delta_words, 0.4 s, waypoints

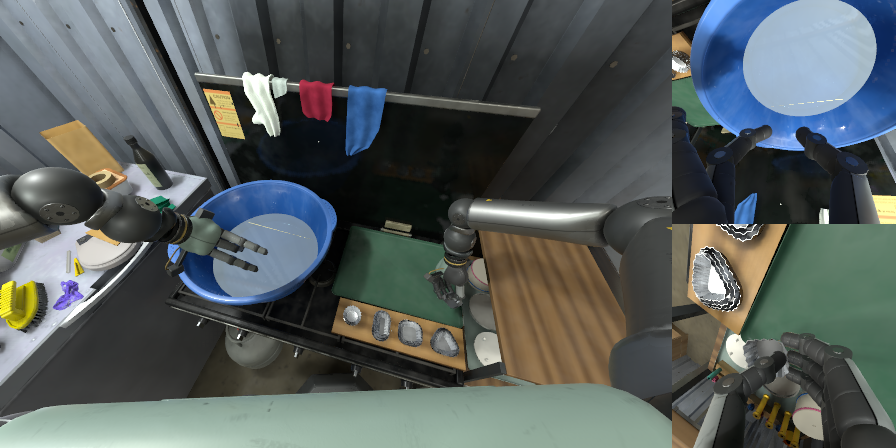R 367 714 292, 13 95 -30, -36 32 88, 0, tips 0 -6 142, 23 6 145, 0 10 146, -23 7 145. L -266 473 335, 26 87 42, -84 -1 54, 27, tips 0 23 145, 23 -102 129, 0 -21 146, -23 -103 129. Base. Head -2 50. Camera 1479, 0 77 64, 100 0 0

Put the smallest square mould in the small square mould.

R left 14 up 19 near 12 tipaway 1 ccw 29 tipright 1t500506498i500498500m500493498r500498500 L right 0 open 1i500500500m500500500r500500500 B500500500
